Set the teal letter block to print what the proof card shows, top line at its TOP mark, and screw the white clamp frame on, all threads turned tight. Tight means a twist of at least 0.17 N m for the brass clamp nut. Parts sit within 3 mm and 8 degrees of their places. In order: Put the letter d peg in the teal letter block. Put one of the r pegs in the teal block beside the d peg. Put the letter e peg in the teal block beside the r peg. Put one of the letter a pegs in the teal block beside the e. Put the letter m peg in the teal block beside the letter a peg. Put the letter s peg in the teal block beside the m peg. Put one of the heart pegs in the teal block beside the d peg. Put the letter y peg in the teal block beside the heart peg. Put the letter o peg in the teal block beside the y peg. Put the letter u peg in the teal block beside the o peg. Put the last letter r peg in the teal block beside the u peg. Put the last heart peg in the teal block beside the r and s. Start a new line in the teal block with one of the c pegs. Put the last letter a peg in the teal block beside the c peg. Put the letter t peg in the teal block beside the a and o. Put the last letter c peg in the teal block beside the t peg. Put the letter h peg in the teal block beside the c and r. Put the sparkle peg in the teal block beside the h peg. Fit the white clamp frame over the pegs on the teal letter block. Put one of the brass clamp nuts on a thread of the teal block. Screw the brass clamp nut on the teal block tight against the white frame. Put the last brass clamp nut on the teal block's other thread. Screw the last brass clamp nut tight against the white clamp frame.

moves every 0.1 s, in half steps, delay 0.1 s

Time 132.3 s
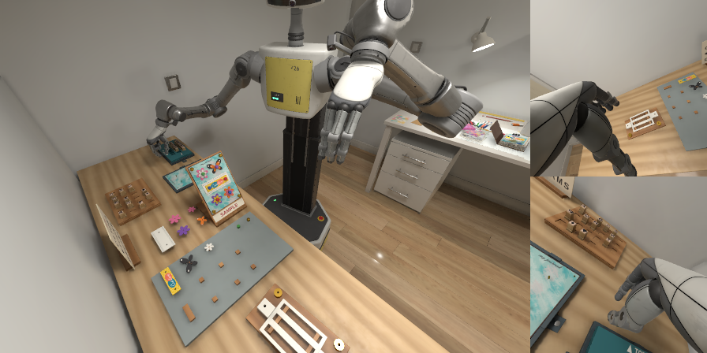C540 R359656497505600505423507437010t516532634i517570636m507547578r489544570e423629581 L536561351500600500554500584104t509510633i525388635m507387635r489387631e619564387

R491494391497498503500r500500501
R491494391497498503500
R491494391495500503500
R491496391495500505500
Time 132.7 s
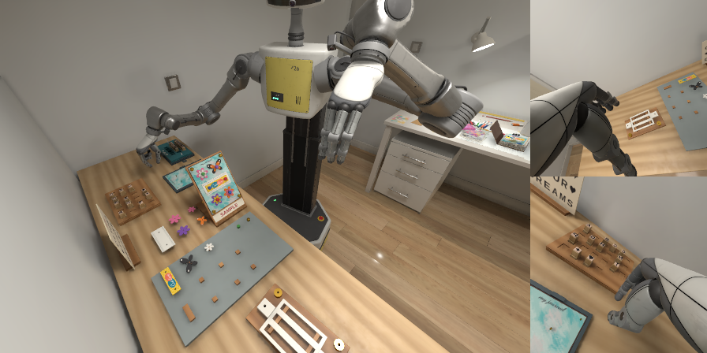C540 R357655473504600504423505436010t516532634i517570636m507547579r489544571e415631561 L536561351500600500554500584104t509510633i525388635m507387635r489387631e619564387

R491500393497498505500
R491504399497498503500
R493516419
R497528443497500503500
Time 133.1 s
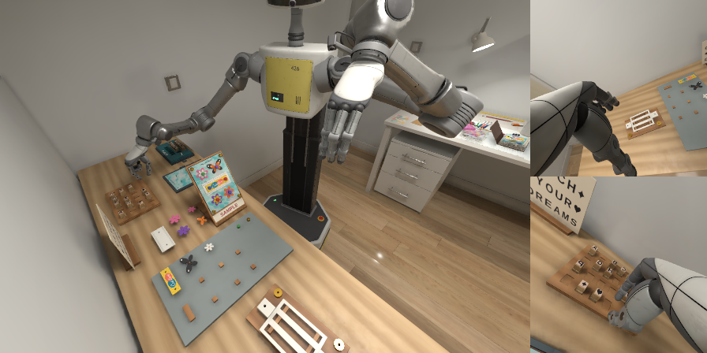C540 R354655450502600502423503436010t515532634i517570636m507547580r489544571e411630540 L536561351500600500554500584104t509510633i525388635m507387635r489387631e619564387

R497534472
R501536494
R501524506 L501498504
hold
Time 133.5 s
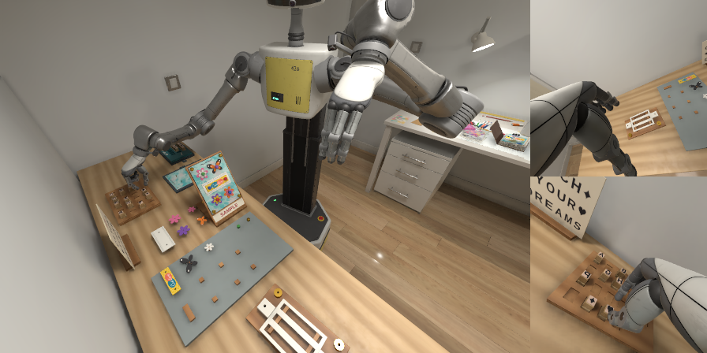C540 R353662441501600501423501436010t516532634i517570636m507547580r489544571e413632533 L536561351500600500554500584104t509510633i525388635m507387635r489387631e619564387

R500502502
hold
R502500501
R502508501
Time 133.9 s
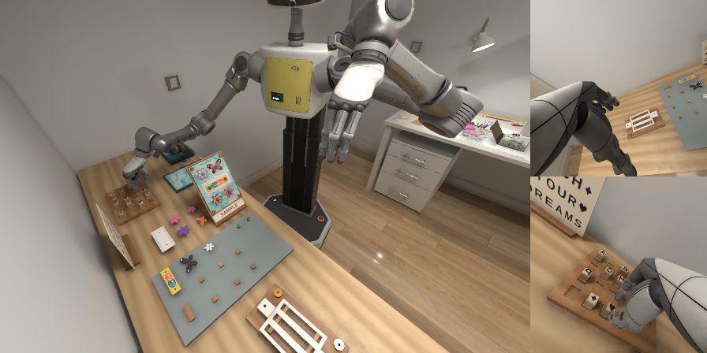C540 R353664441501600501423501436010t516532634i517570636m507547580r489544571e414632533 L536561351500600500554500584104t509510633i525388635m507387635r489387631e619564387

R500518502498502500500t500501500i500498500
R500520502t500504500i500495500
R500518502i500495500
Rt500504500i500494500
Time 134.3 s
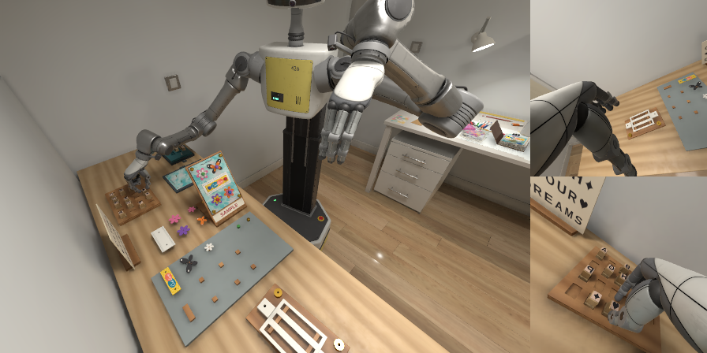C540 R354667441501600500423501436008t516533634i517568636m507547580r489544571e415633533 L536561351500600500554500584104t509510633i525388635m507387635r489387631e619564387

R500502502t500501500i500498500
Rt500505499i501495498m500500499r500500499
Rt501509497i502491496m500500497r500500497
Rt501511496i502489496
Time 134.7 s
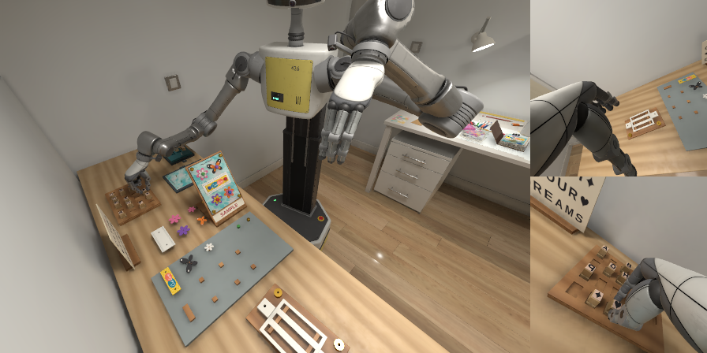C540 R354668441500600500423500436005t516534634i517565636m507547580r489544571e415634533 L536561351500600500554500584104t509510633i525388635m507387635r489387631e619564387

R502494501t501511497i501490497m500500496r500500497
R502476501t501511497i501490497m500500497r500500497
R501454506t501511497m500500497r500500497
R504440526t501511497m500500497r500500497
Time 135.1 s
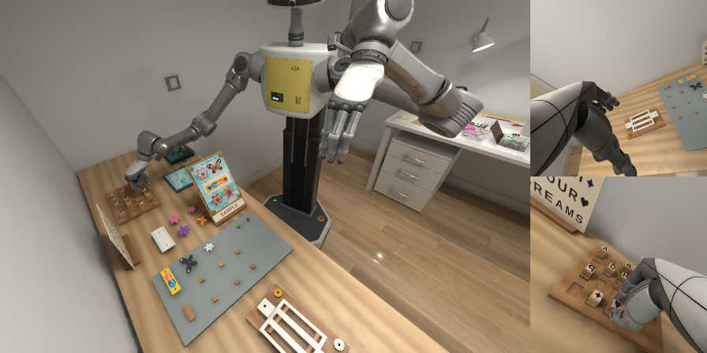C540 R354667441500600500423500436004t516536634i517564635m507547575r489544567e415633533 L536561351500600500554500584104t509510633i525388635m507387635r489387631e619564387

R508440552
R515456579t501511497m500500497r500501497
R518474601
R518486611t501511497m500500497r500501497
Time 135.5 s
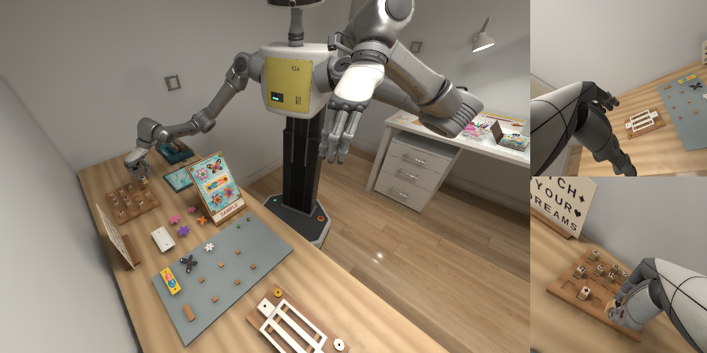C540 R355655451500600500423500436004t516536634i517564635m507547572r489544564e413632543 L536561351500600501554499584104t509510633i525388635m507387635r489387631e619564387

R519490613
R521492612t501511497m500501498r500501498
R521494612
R519494615t501511497m500501498r500502499
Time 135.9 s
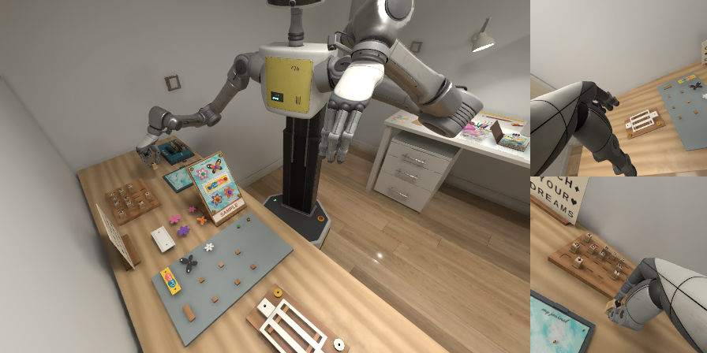C540 R359652475500600500423499436004t516536634i517564635m507548569r489545561e418633564 L536561351500600500554500584104t509510633i525388635m507387635r489387631e619564387

R521494612t501511497r500501500
R521494612t501511497
R521496612t501511497
R519498613t501511497
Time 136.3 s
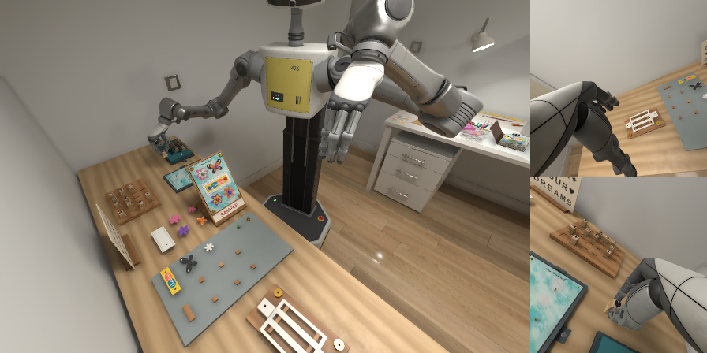C540 R364651499500600500423500436004t516536634i517564635m507549567r489547560e428630586 L536561351500600501554500584104t509510633i525388635m507387635r489387631e619564387

R520502610t501511497
R518510603t501511497
R516520587t501511497
R510536551502500500500t501511497
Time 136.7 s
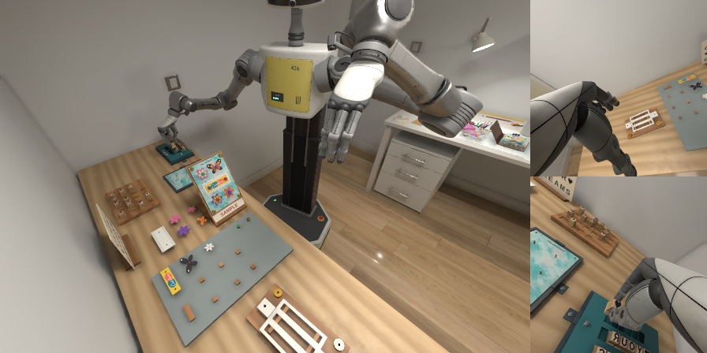C540 R367652522500600500423500436004t516536634i517564635m507549567r489547560e441625604 L536561351500600500554500584104t509510633i525388635m507387635r489387631e619564387

R505546519t501511497
R501544504t501511497
R500534500t501511497
R502516500t501511497
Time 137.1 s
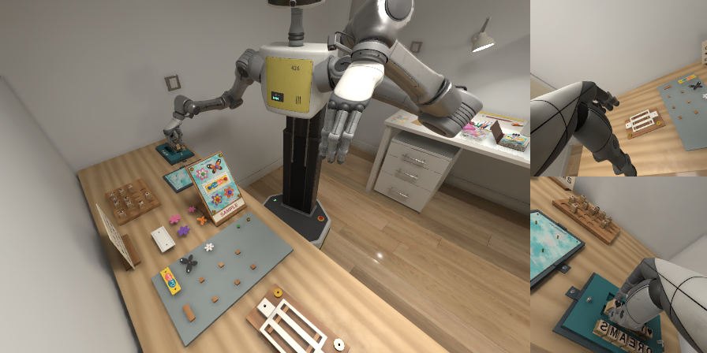C540 R369661529500600500423501436004t516536634i517564635m507549567r489547560e448626607 L536561351500600500554499584104t509510633i525388635m507387635r489387631e619564386

R502504501t501511497
Rt501511497
Rt501511497
R500498502t501511497
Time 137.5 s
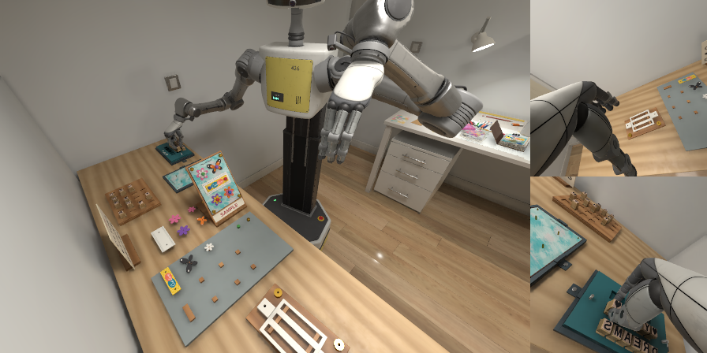C540 R369663529500600501423501436004t516536634i517564635m507549567r489547560e449627606 L536561351500600500554500584104t509510633i525388635m507387635r489387631e619564386

R499502502t501511497
R496506501t501511497
R496508501t501511497
R496508501t501511497
R498508500t501511497
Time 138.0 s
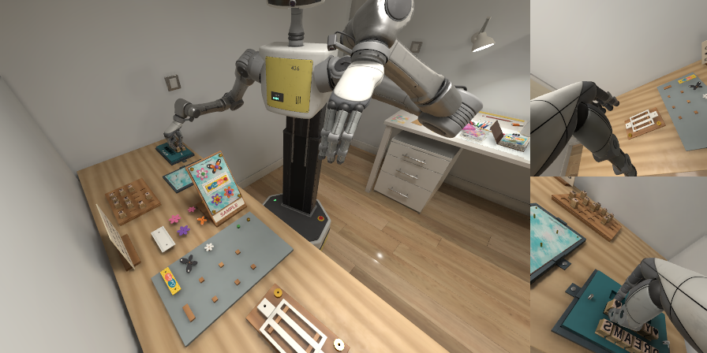C540 R368665529500600501423501436004t516536634i517564635m507549567r489547560e449628606 L536561351500600500554500584104t509510633i525388635m507387635r489387631e619564386

R502506501t501511497
R502502501t501511497
Rt501511497
Rt501511497
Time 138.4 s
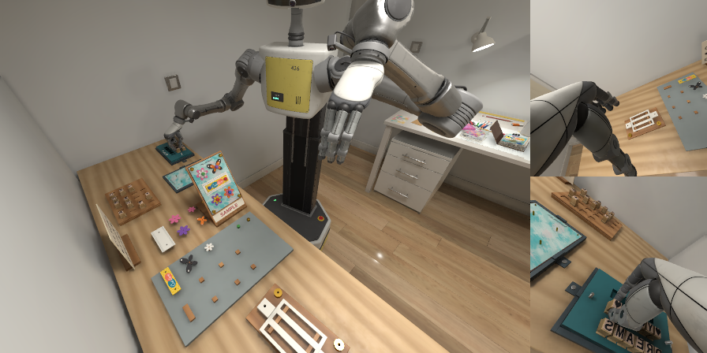C540 R367666529500600501423501436004t516536634i517564635m507549567r489547560e449628605 L536561351500600500554500584104t509510633i525388635m507387635r489387631e619564386

Rt501511497
Rt501511497
R502502501t501511497
R502506501500502498500t500508498i501492498
R500508500501502496500t500503499i500497499
R498506499505500495500t500499500i500500499
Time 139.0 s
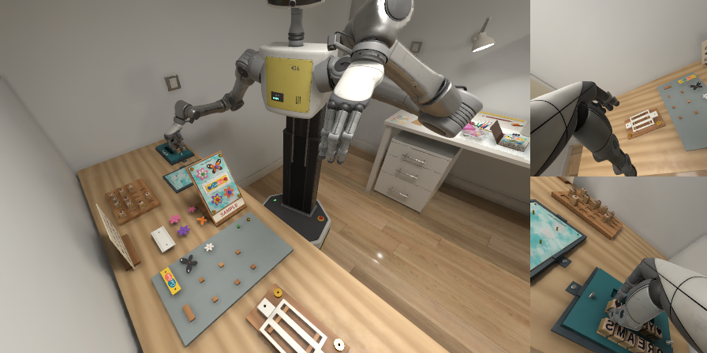C540 R368667529501600501423501437004t516536634i517564635m507549567r489547560e449628605 L536561351500600500554500584104t509510633i525388635m507387635r489387631e619564386

R495502497510500489500i500501500
R495502497511500487500t500499500i500501500
R495500497508500492500i500501500
R498492499503500495500t500497500i500502500
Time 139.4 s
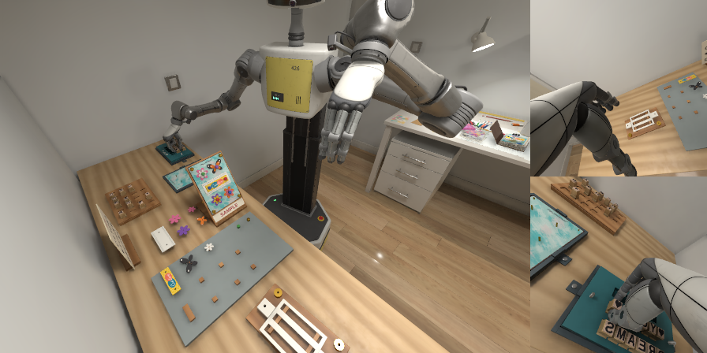C540 R367668529508599507423510437007t516534634i517566635m507549567r489547560e443627603 L536561351500600500554500584104t509510633i525388635m507387635r489387631e619564386

R499468496
R494446485
R477450454499498502500i499502500m500500502r500499502
R459466421t500501500m500500505r500499505
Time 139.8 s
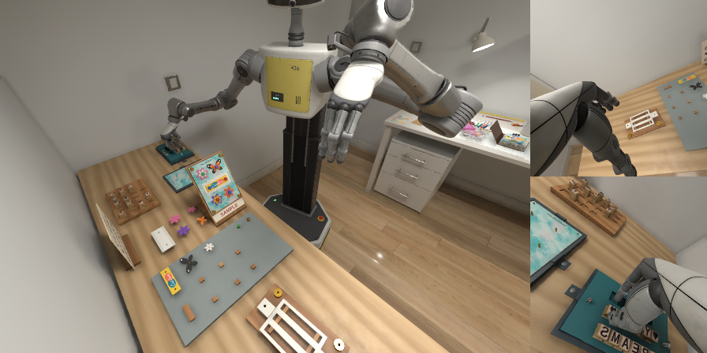C540 R366662527510599508423513437011t515531634i517568635m507549567r489547560e439624603 L536561351500600500554500584104t509510633i525388635m507387635r489387631e619564387

R451480407499500502500m500499509r500499506
R450486403497500505500m500499505r500499506
R450488403r500499505
R453488404497500505500m499500502r500498504
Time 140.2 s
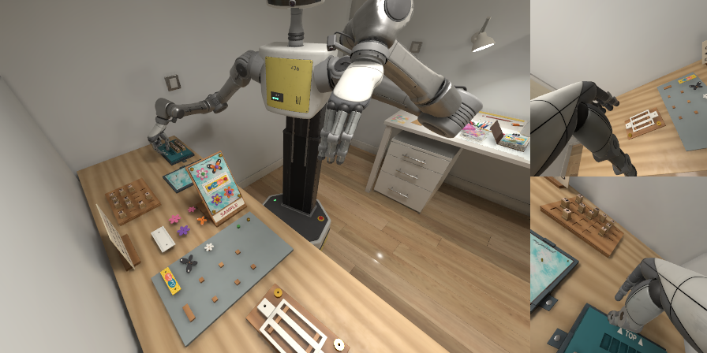C540 R356657507508599507423511437010t515532634i516570635m507547575r489545567e424625588 L535561351500600500554499584104t509510633i525388635m507387635r489387631e619564386

R453490404495500505500m499501504r500499503
R450492403
R450494401497500505500m500500502
R450494401497500505500m500500502
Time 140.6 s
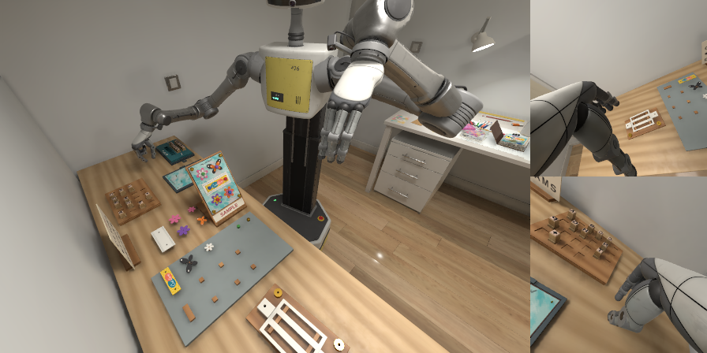C540 R345656486506600505423508437010t515532634i516570635m506548578r489544571e412625568 L536561351500600500554500584104t509510633i525388635m507387635r489387631e619564387

R452494402495498505500
R452494402m500500502
R452496402497500505500
R452498402495500505500
